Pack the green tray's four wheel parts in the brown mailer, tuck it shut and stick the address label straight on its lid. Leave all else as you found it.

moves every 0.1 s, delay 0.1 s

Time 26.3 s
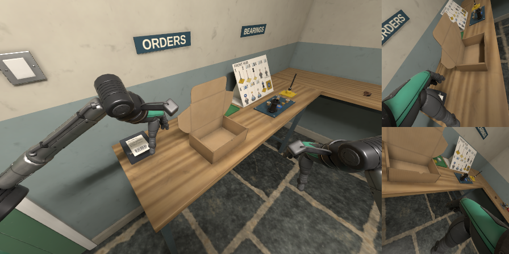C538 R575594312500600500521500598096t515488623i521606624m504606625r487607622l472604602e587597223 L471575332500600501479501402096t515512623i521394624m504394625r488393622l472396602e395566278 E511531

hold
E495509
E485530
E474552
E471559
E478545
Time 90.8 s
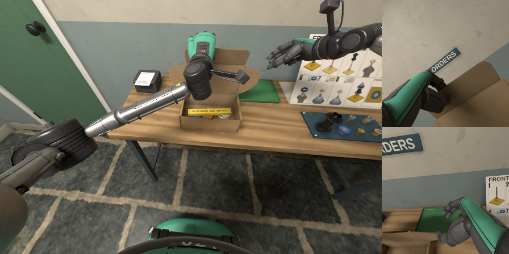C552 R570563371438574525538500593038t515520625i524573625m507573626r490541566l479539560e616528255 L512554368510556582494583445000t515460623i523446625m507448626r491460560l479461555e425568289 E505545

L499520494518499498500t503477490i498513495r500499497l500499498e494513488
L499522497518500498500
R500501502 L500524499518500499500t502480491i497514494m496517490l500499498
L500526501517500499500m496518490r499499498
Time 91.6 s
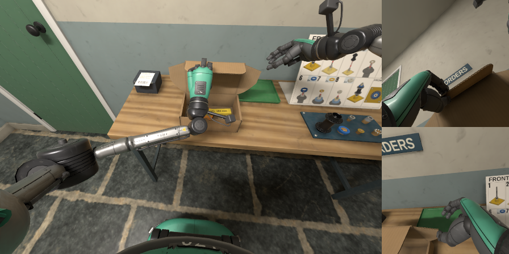C552 R570564371438574525538500593038t515520625i524573625m507573626r490541566l479539560e616528255 L512565365512507599500600493000t515460624i522448624m506447626r490458556l478459551e427576283 E505545

L499522507515499499500i499511495m499516491
L499520508511500499500
L499516506505500500500
hold
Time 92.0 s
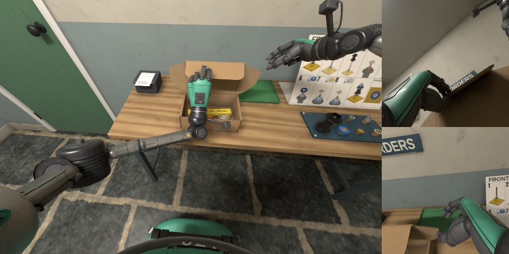C552 R570564371438574526538499593038t515520625i524573625m507573626r490541566l479539560e616528255 L512569367511487599502599513000t517460624i525447625m507445626r490457556l478458551e435577284 E505545

hold
L500509503
L500508503496500501500t500483493i497509496m498514493
L500503500492500501500t500494498i499503499m499505498
L500496497488500502500t500501500i500499500m499500500e481498499
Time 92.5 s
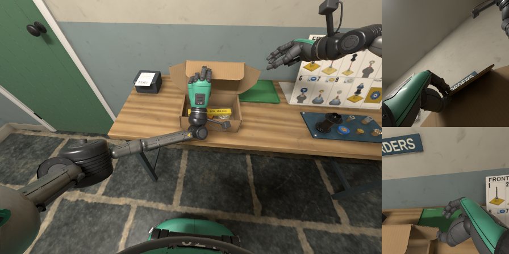C552 R570564371438574525538500593038t515520625i524573625m507573626r490541566l479539560e616528255 L512569367511489599502599511000t517460624i525445625m508444627r490457556l478458551e434577283 E505545

L499487494484501502500m499499500
L499479491483501502500t500502500i500499500m500499500
L499473487482500502500t500503500i500499500m500498500
L498471485481500501500t500506500i500495499m500494499r500501501l500501501
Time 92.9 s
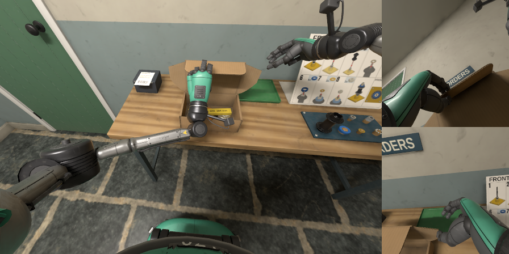C552 R570564371438574525538500593038t515520625i524573625m507573626r490541566l479539560e616528254 L511563363511512599499599488005t516463624i525443626m507442627r490457556l478458551e425576282 E505545

L497472486481500499500t499512500i500489499m500489498r500501502
L496476488481500497500t499516501i499485500m499485499r500502506l501502505
L495480491482499495500t499511501m499490500r500501504l501501504e499495503
L494484495482499493500t500506500r500501506l501502504
